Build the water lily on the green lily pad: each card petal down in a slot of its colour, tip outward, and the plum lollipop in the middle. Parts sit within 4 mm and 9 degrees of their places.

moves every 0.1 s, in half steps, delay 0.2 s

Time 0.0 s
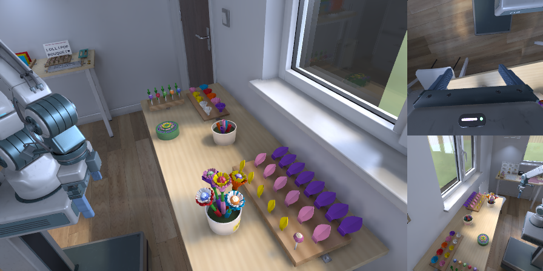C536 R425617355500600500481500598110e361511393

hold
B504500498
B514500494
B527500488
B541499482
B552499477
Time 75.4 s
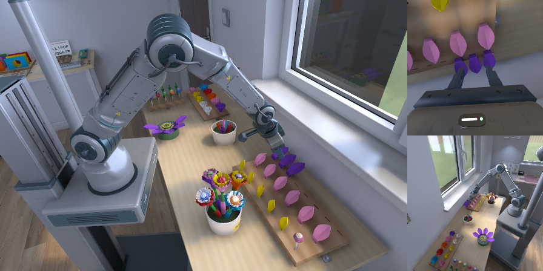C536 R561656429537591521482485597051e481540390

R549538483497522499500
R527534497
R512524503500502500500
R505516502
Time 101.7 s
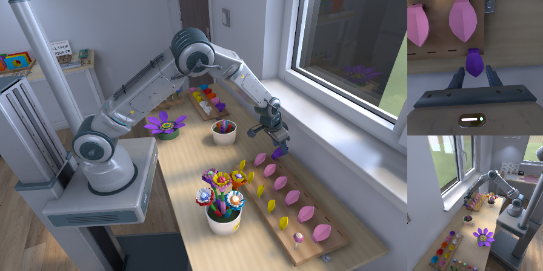C536 R566668448532594512466499594050e491552410

R505522502
R506520504
R505514502
R503506501499502498500
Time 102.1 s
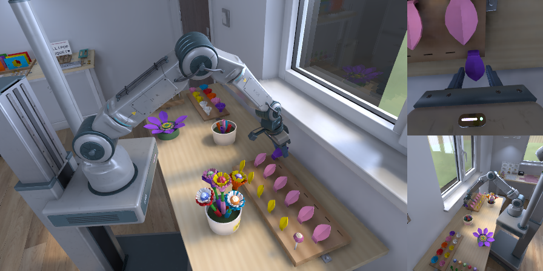C536 R567672449532594512466499594050e493555411

R500502500
R500500500500500500500
hold
hold
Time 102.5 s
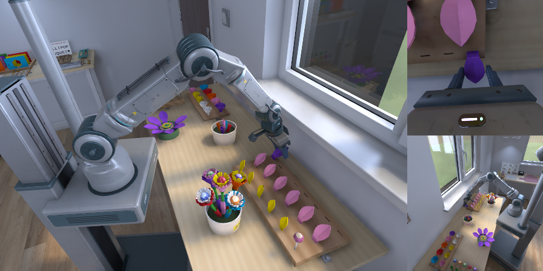C536 R568673449532594512467500594050e494556413

R498500501500500500493
hold
hold
hold
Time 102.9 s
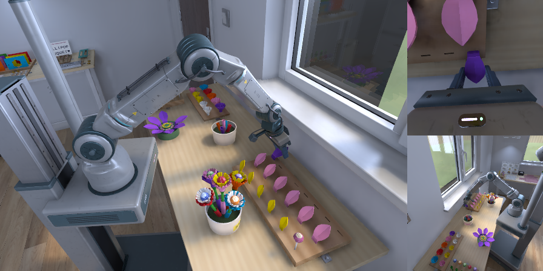C536 R568673449532594512467500594045e494556412

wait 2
R500500500
R500496500
R500486500
R500484500
hold
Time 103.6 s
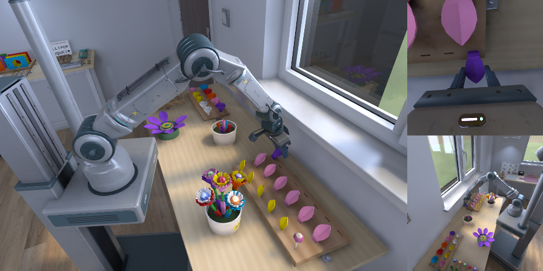C536 R568673449532594512467500594044e494556412

hold
R500498500
R500494500
R499484498
R495474498
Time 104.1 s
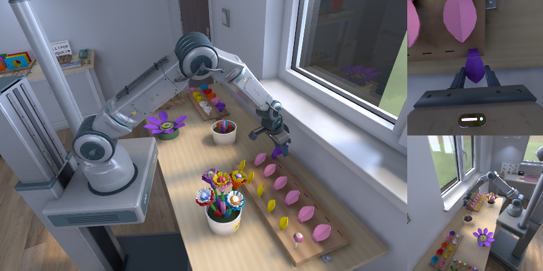C536 R568671449532594512467500594044e493555412

R481460495
R463446494
R443434503500496500500
R427430517500490500500
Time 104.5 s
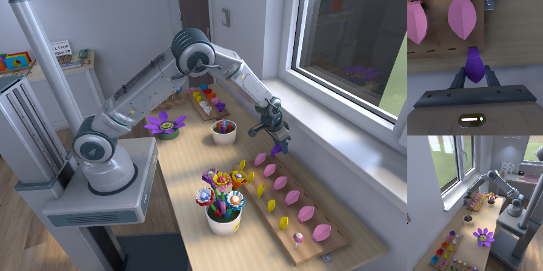C536 R566666449532594512467500594044e490551411

R405440537501484502500
R386454554501480502500
R376474565501478502500
R372488571500478500500
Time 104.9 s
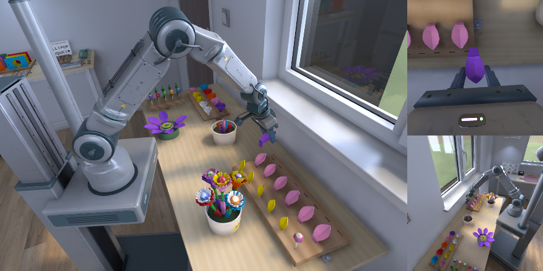C536 R554654450532594513462500593044e478537409

R373498575498478501500
R375500578499476503500
R378500581501476502500
R381502582501476502500
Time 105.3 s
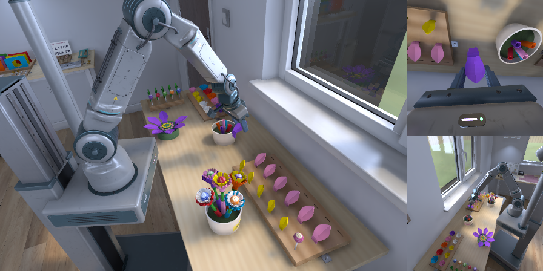C536 R529649464529594518449499586044e465528417

R383500586501478502500
R386500589501478502500
R388500592500476500500
R389502596498476501500
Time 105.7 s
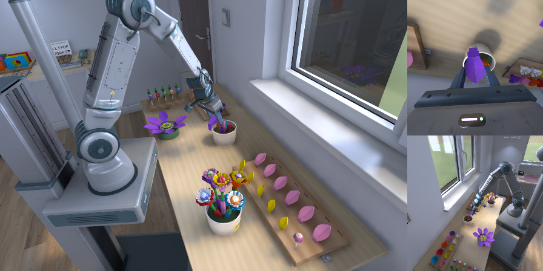C536 R503649481525594523435499576044e454524426

R393502599499476503500e471508548
R396502602501478502500e478514549
R399508605501478502500
R402518606500478500500
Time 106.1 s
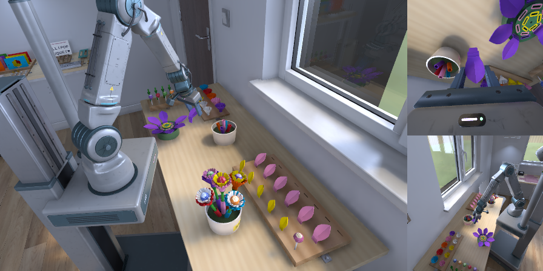C536 R480649500521594526423499564044e445525437

R414536594500480500500
R429546579503482501500
R455548552503488501500
R476544530500494500500
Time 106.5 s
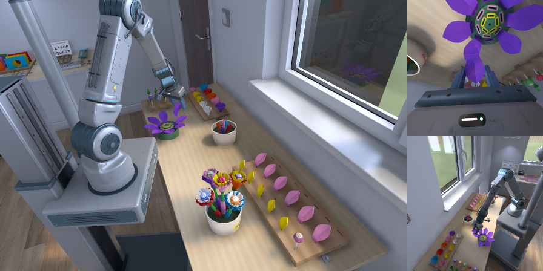C536 R459652522516595529414499551044e440530451

R490534513
R497526503
R502514499
R502506499
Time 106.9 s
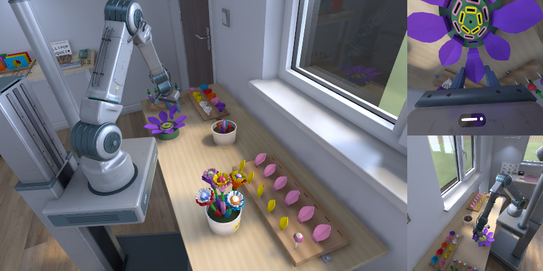C536 R450663532513595530410499544044e438537461

R500502500
hold
hold
hold
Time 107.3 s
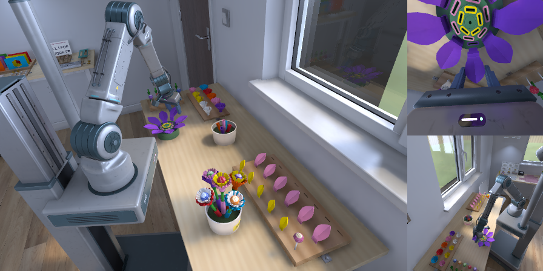C536 R450665532513595530411498545044e438538462

hold
R499502498500498500500
R498504496
R497504497498500501500
R497506497
R498506496
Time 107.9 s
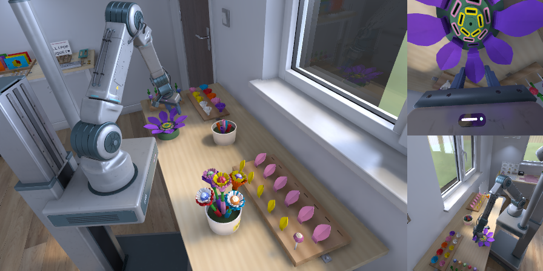C536 R450665531513595530410498544044e437538462

R498508496
R498508496
R498510496503500497500
R498508496505500496500
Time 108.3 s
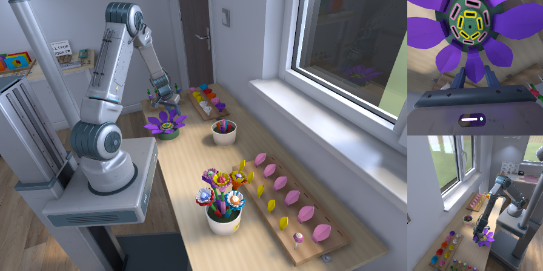C536 R449667531513595529410498544044e437539463

R497506497507500497500
R501506497507500497500
R501506497506500498500
R499506498504500498500
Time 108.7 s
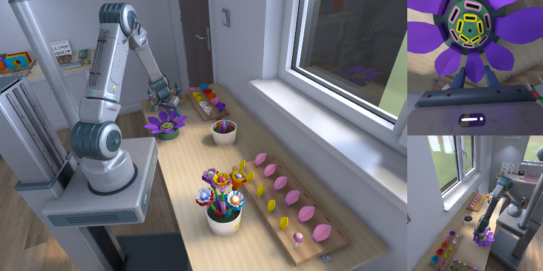C536 R449669530515593533410499544044e432539465

hold
hold
hold
R500498500500500500506
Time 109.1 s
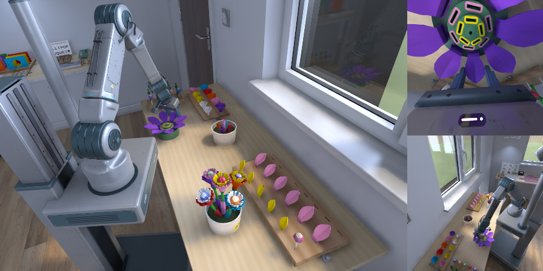C536 R449670530516592535410499544044e427540467

hold
hold
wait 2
R500496500
R500486500
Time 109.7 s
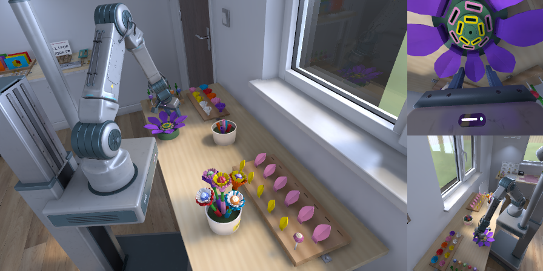C536 R449670530516592535410499544050e427539467

R500472500
R499460498
R501450497
R509452485500502500500
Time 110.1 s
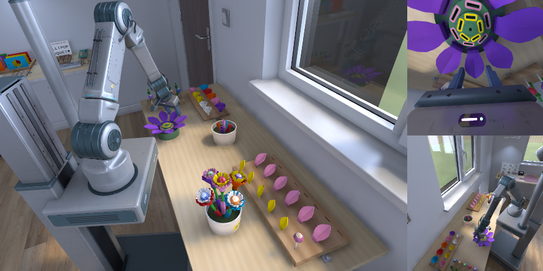C536 R449666530516592535410499544050e429538464

R521460467498506501500
R539476439494512502500
R558488414493518505500
R577498390492522506500
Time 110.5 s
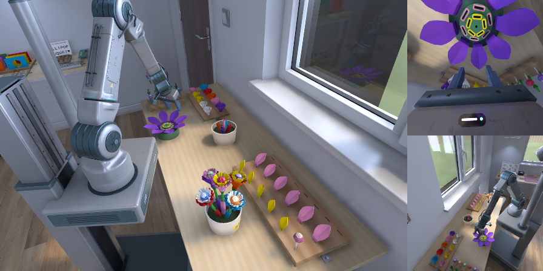C536 R452657525516593534411499547050e432532456

R584502383492524506500
R591502382490524507500
R594502385490524507500
R597500388490524507500
